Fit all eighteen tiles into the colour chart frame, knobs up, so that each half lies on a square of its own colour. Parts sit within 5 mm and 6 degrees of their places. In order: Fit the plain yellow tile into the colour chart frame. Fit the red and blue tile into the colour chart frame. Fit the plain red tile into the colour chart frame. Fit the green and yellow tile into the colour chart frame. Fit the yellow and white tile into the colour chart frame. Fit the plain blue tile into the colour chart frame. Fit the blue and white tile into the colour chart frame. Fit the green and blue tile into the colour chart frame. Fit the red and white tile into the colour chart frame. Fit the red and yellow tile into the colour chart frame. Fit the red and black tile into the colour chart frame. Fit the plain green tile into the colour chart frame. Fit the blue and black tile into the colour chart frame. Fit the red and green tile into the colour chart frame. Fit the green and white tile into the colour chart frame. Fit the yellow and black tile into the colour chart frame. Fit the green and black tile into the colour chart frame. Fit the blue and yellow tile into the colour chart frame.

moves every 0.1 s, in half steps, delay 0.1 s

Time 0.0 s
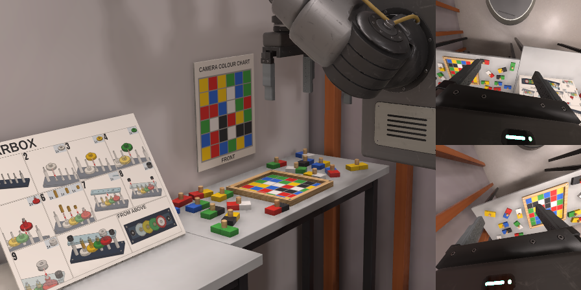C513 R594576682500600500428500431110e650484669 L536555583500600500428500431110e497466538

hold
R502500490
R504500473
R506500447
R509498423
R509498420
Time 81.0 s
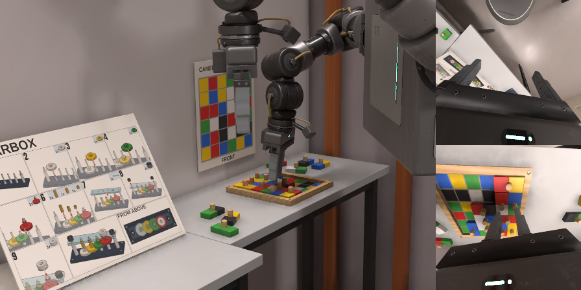C513 R531621655489599504468500405028e577528688 L509555513500600500500500400110e515465453

R432496369498426492500e324490460
R431498371499426494500e327488443
R431500371501426493500
R431504371502428492500
R433504375502430492500
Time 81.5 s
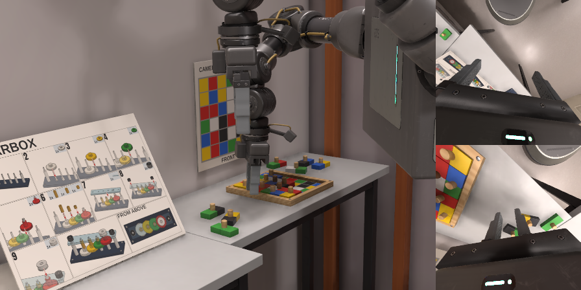C513 R516621627494600499523500403028e543526678 L510555513500600500500500400110e515466453

R437508382502434495500
R447510397502442495500
R460510421503456496500
R474508448501470497500
R487506475500484500500
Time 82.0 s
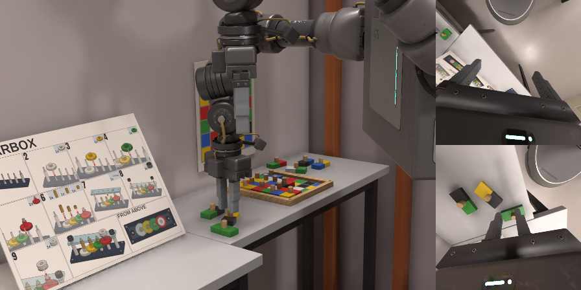C513 R502623601500600500568500426028e514527654 L509555513500600500500500400110e515466453

R495504491
hold
hold
hold
R498520501500498500500
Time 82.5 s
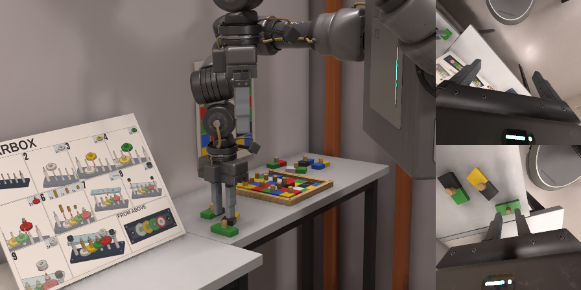C513 R501624598500600500573500431028e511528651 L510555513500600500500500400110e515466453

R498538501
R500538500500498500500
R499522498500498500472
R500508500
hold
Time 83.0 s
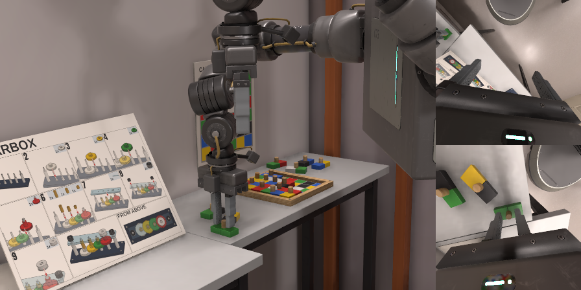C513 R500630598500600500574500433028e511532650 L509555513500600500500500400110e515466453

hold
hold
R500500500
R500496500
R500474500
R501450502
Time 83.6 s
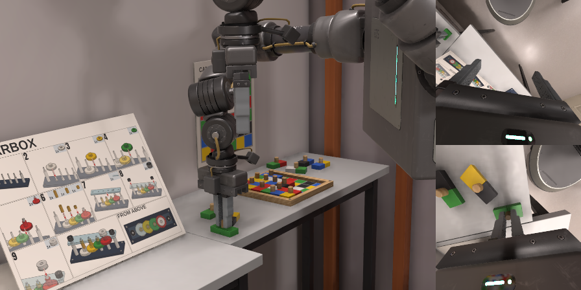C513 R500630598500600500574500433012e511533650 L509555513500600500500500400110e515466453

R506440515
R514446535
R526466566500500500500
R536482592e575484578
R545492614e598488590
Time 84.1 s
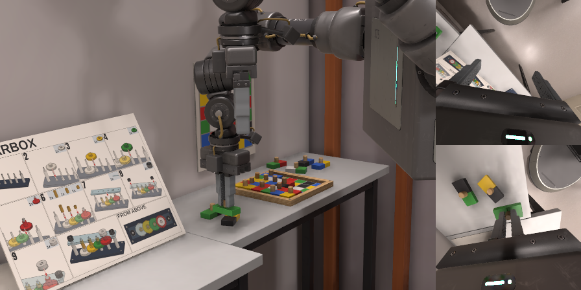C513 R503619604500600500574500433012e517525657 L509555513500600500500500400110e515466453

R550494623500498500500
R551494629
R551498629
R551498629500498500500
R550498628
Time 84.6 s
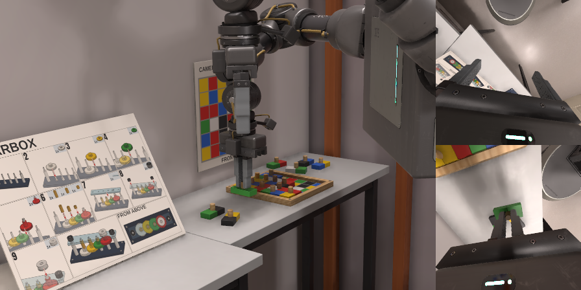C513 R514617633500600500575500434012e545525679 L510555513500600500500500400110e515466453

R551498629
R550500632
R550502632502498499500
R552504631
R552504631503498501500e591520501
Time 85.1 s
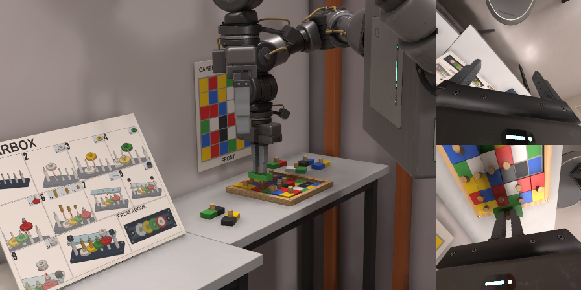C513 R526617664500600499576499434012e577528688 L510555513500600500500500400110e515466453

R550506628e578516501
R545506619503498501500
R539504604
R528504578
R517508552e507490501
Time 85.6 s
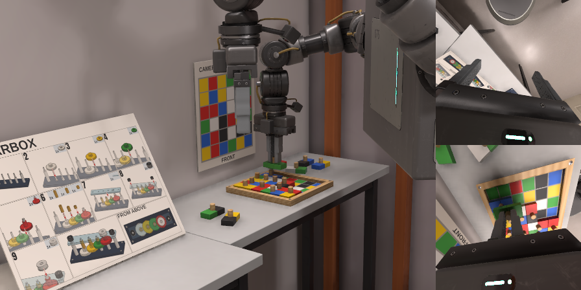C513 R538619693500600499576500436012e594531689 L510555513500600500500500400110e515466453

R507522526
R503532510
R498528501
R497516499
hold
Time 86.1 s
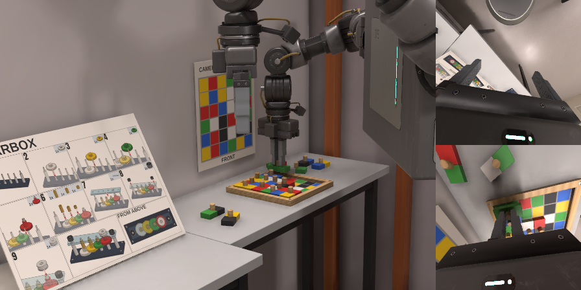C513 R540624701500600500577500436012e594530689 L509555513500600500500500400110e515466453

hold
hold
hold
R500502500
R500504500500498500500
R498512501
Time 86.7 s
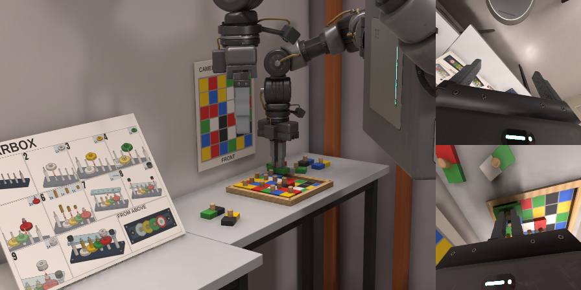C513 R540625700500600500577500436012e594530689 L510555513500600500500500400110e515466453

R496520502
R496520502
R498514501500500500510
R499506498500500500508
hold
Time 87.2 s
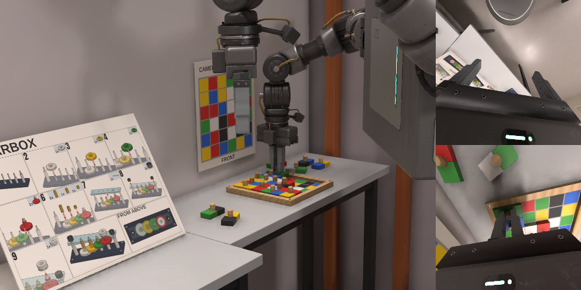C513 R539628701500600500577500436015e591530689 L509555513500600500500500400110e515466453

hold
R500496500
R500480500
R502462504500498500508
R510462515500490500500
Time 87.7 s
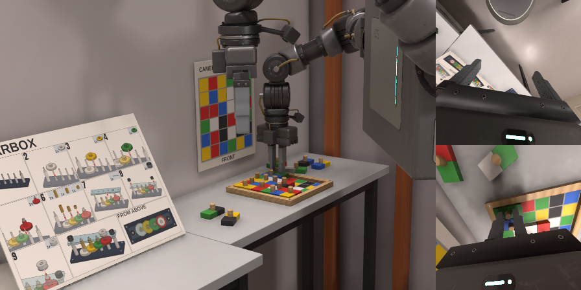C513 R539628701500600500577500436020e592530689 L509555513500600500500500400110e515466453

R524472532500478500500
R541486560500462500500
R555490582500446500500
R568496602500434500500e520500496
R575500610500428500500
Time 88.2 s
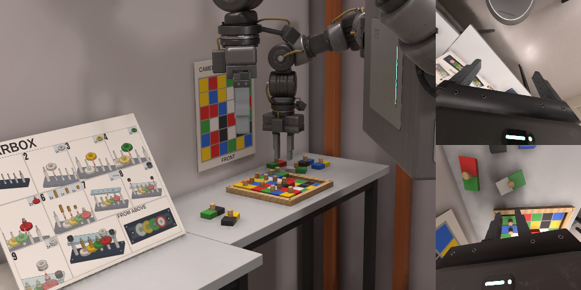C513 R546621711500600500590500456028e597529688 L509555513500600500500500400110e515466453

R573506606500432500500
R564510595502438499500
R547510570502452499500
R531510549503466501500
R515508524
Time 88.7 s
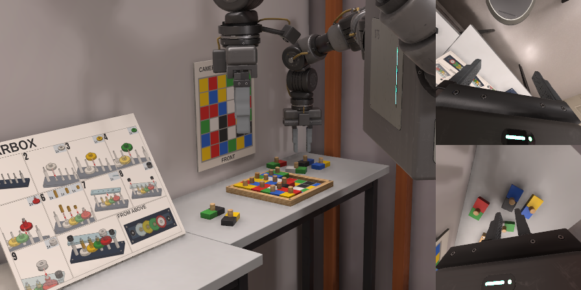C513 R562623734500600499600500506028e594528689 L510555513500600500500500400110e515466453

R507506510502494499500
hold
hold
R500500500500500500500
hold
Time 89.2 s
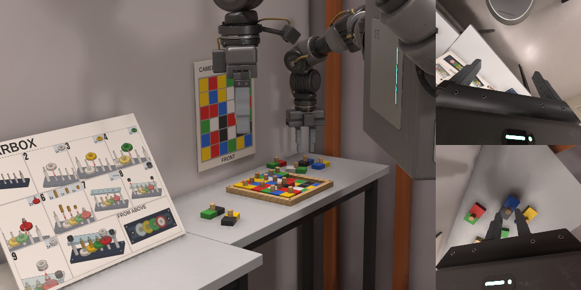C513 R564624737500600500599500514028e593529689 L510555513500600500500500400110e515466453

hold
R499518498
R499536498
R499538498
R500522500500500500472
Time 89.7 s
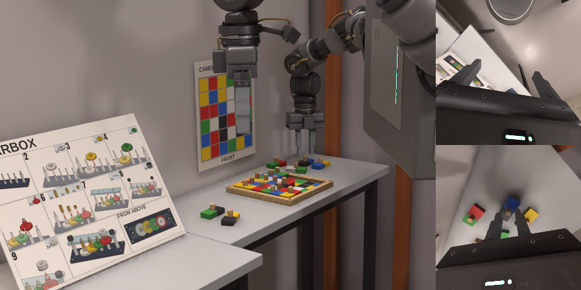C513 R564627737500600500599500514028e591529689 L510555513500600500500500400110e515466453

R500508500
hold
hold
hold
hold
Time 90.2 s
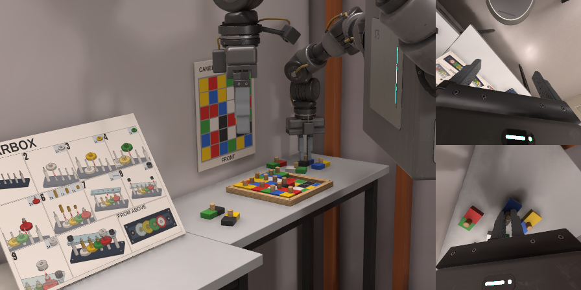C513 R564630737500600500599500514012e590530689 L510555513500600500500500400110e515466453

R500496500
R500474500
R500450496500502500500
R497438481500510500500
R495444464500522500500
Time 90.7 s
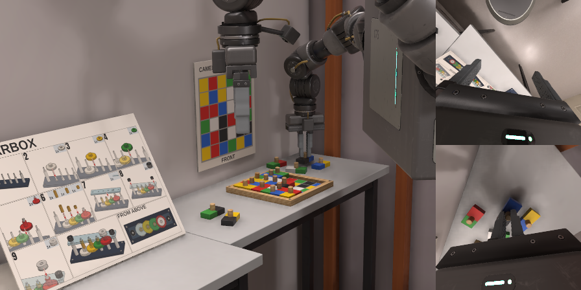C513 R564626737500600500599500513012e592529689 L509555513500600500500500400110e515466453

R488464439500538500500
R483482416498554501500
R477492394498566501500e552488491 Le499500498
R475492382498574501500e543480491 Le499500498
R474494375497578499500e531480495
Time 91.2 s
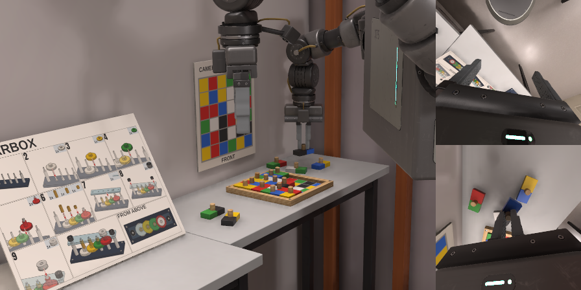C513 R560618722500600501598500480012e605526687 L510555513500600500500500400110e515466453

R473496374498580501500e515486494
R474500375497580499500
R476504374497578499500
R473506374498580501500
R474506375498578501500
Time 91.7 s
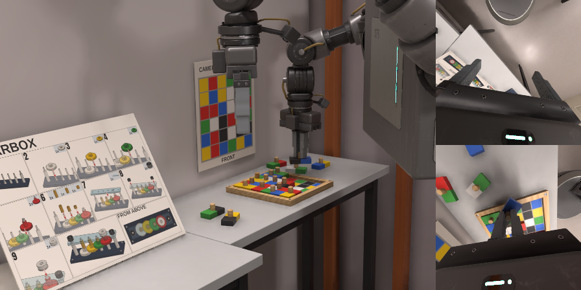C513 R554617693500600501566501425012e609523686 L510555513500600500500500400110e515466453

R475506386497572499500
R481506401497562499500
R485510426497548499500
R490512447498534501500
R495524473
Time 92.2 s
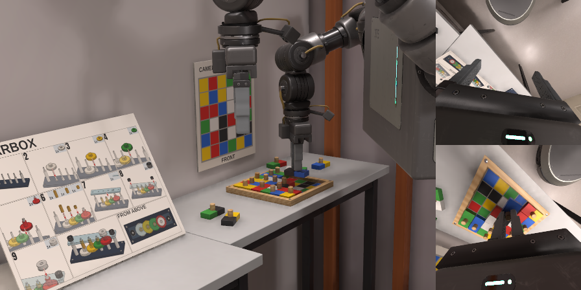C513 R549619668500600501517501401012e600525688 L509555513500600500500500400110e515466453

R499534489
R499530498
hold
R500504500500502500500
hold
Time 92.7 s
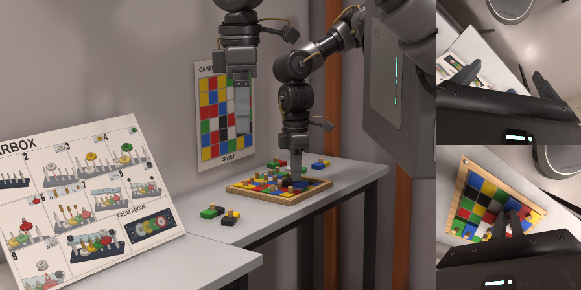C513 R548624664500600500509500400012e596526689 L509555513500600500500500400110e515466453

hold
hold
hold
R500502500
R500506500
R499514498
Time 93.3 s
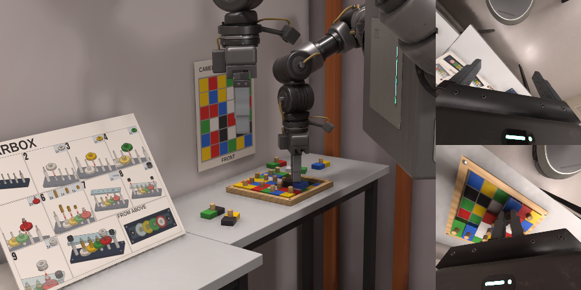C513 R548625665500600500509500400012e596526689 L510555513500600500500500400110e515466453

R498520496
R498520496
R499514498500500500510
R500506500500500500508
R500502500
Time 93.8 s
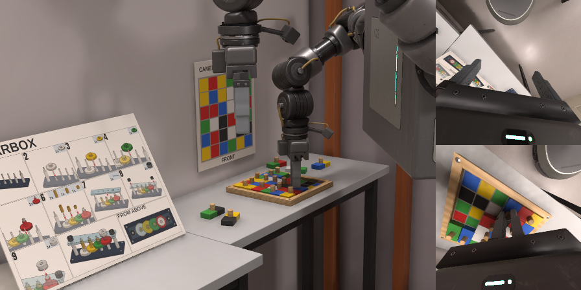C513 R548629664500600500508500400012e594527689 L509555513500600500500500400110e515466453

hold
R500496500
R500478500
R499462503500500500508e525498500
R498462517499504503500
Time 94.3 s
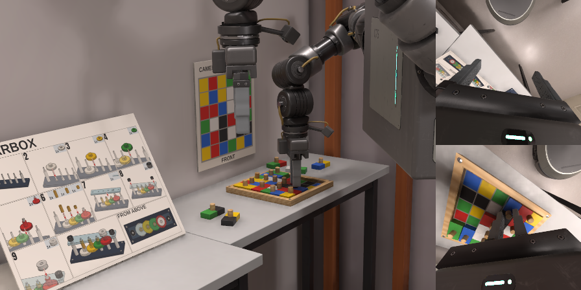C513 R548627664500600500509500400020e594527689 L509555513500600500500500400110e515466453

R496474539498510505500
R495486571500520509500
R491492598499528512500
R487492620501534515500e548498492
R487492636502538517500
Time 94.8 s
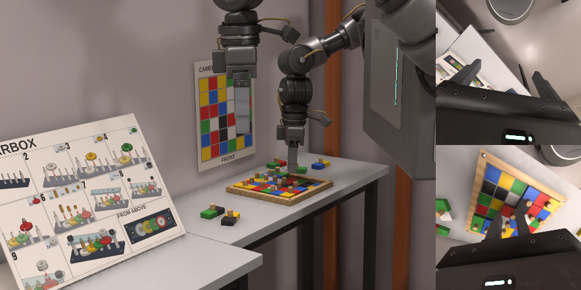C513 R547622679494600500494499400028e603525688 L510555513500600500500500400110e515466453

R488494643505538518500
R488498643505538518500
R486500644508540519500
R485504642508540519500e486512503
R486506630508536516500e477518503
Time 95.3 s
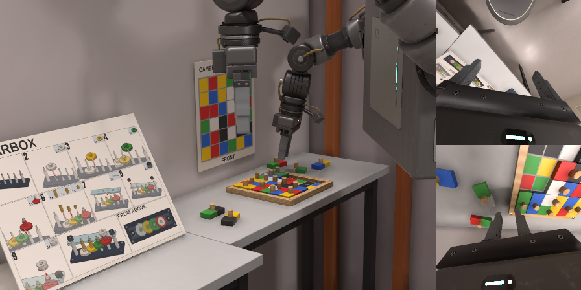C513 R543621713480598507463499407028e608525687 L510555513500600500500500400110e515466453

R488508613509532513500
R491508584507524510500
R494508557506516506500
R495506530504508503500
hold
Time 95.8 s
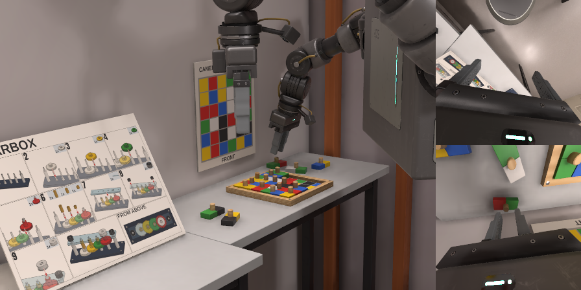C513 R541623734475595516445499417028e602528688 L509555513500600500500500400110e515466453

R498502501
hold
hold
hold
R500520500
R500536500501502502500
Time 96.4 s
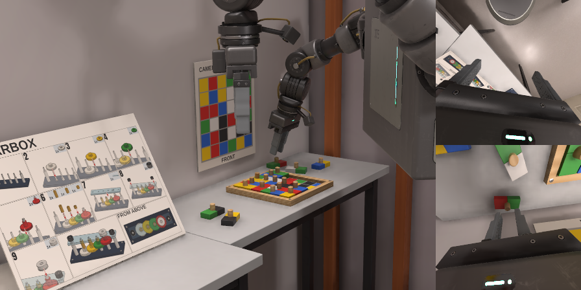C513 R541623735475595517444500417028e601528688 L510555513500600500500500400110e515466453

R500536500
R500522500500500500472
R502508499500500500500
hold
hold
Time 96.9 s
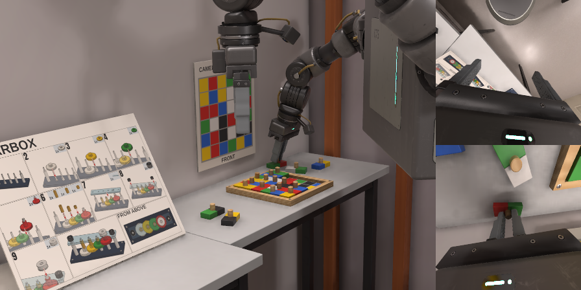C513 R541630735474595517444500417012e598529688 L509555513500600500500500400110e515466453

R499496498
R498474501
R499450498
R503438480500498500500
R507442458500496500500
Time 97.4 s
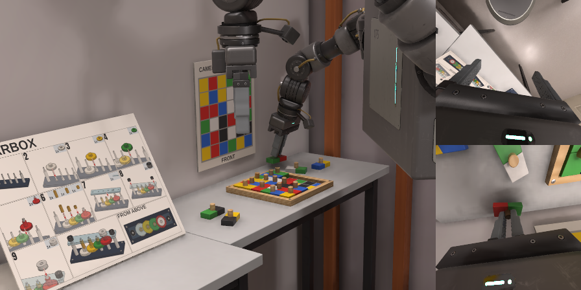C513 R541624735474595518443500418012e601528688 L509555513500600500500500400110e515466453

R508460426500492500500
R510478400500488500500e563496487
R511494376500486500500e563500482
R514500365498486501500e555502484
R513504368497486499500e540498486
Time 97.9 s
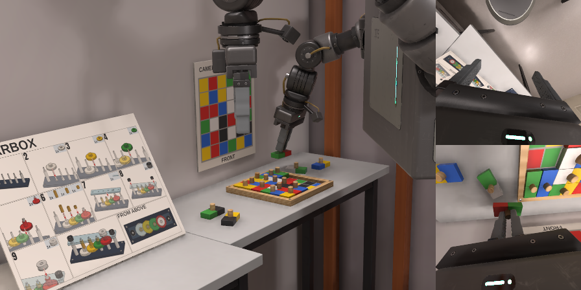C513 R543617714473595516450501413012e614526685 L510555513500600500500500400110e515466453

R512508382497488499500e527498490
R509512411497490499500e514498492
R506516440498494501500e510504497
R504526469500496500500
R501534488
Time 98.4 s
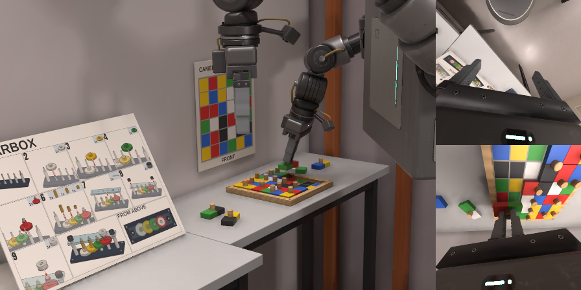C513 R546619691472595513457500410012e621526683 L510555513500600500500500400110e515466453

R499528498
R500516500
hold
hold
hold
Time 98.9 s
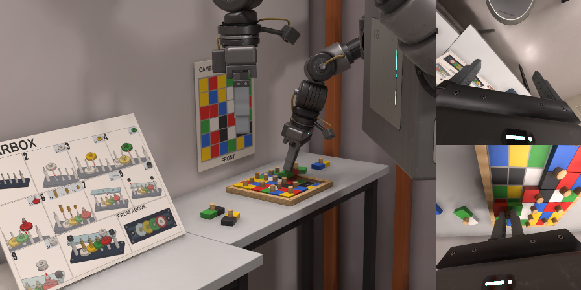C513 R546624691472595513458500409012e619527683 L509555513500600500500500400110e515466453

R500502500
R498506501500502500500
R496514502
R496520502
R496520502
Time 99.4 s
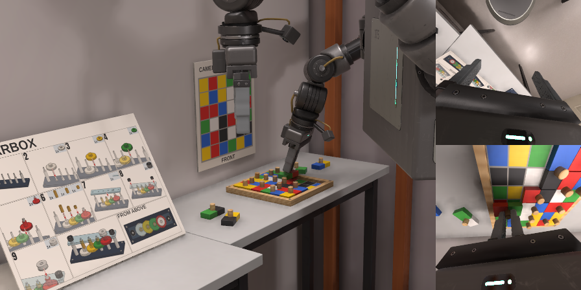C513 R545626691472595514457500410012e618527684 L510555513500600500500500400110e515466453

R498514501498500501510
R500508500500500500508
R502502499500500500500
hold
R500496500
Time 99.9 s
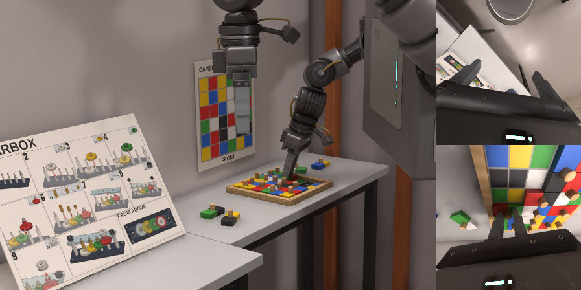C513 R545628691472595513457500410020e617528684 L510555513500600500500500400110e515466453

R500480500
R501462502500500500508
R506460515499498498500
R513470534497494495500
R523484565494490489500e498496501
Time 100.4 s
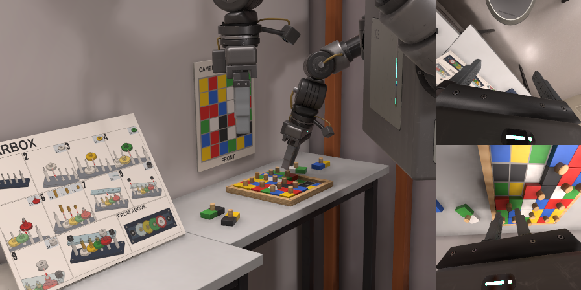C513 R546622693473595513458500409028e619526684 L510555513500600500500500400110e515466453

R531492588495488487500
R533504600494486485500
R534512593494486485500
R525514573496488488500
R518510551498492492500
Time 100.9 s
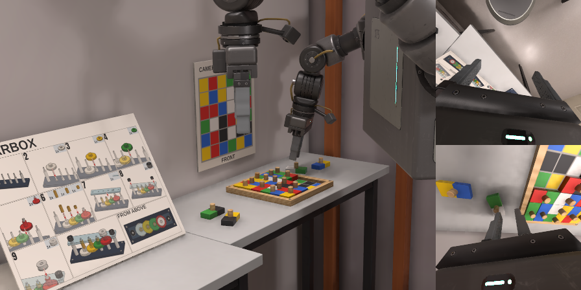C513 R553622713482598505468499405028e615525685 L510555513500600500500500400110e515466453

R510508527
R506506511
R503504501502500499500
hold
hold
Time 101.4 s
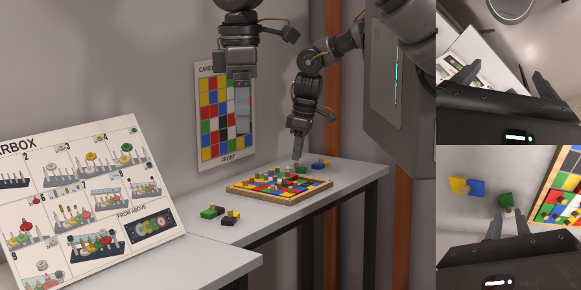C513 R555624718485599504471500404028e611525686 L510555513500600500500500400110e515466453

hold
R498518501
R498534501500502500500
R498536501
R499522498
hold
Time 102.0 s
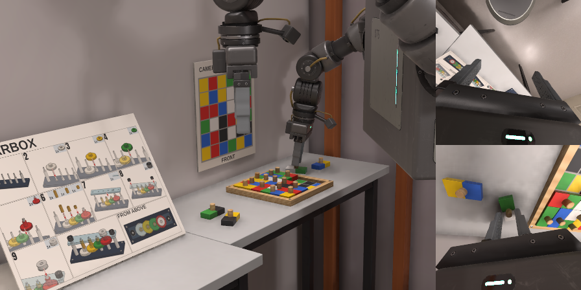C513 R555629718485599505470500405028e608526687 L510555513500600500500500400110e515466453

R501502497
hold
R500500500500500500472
hold
hold
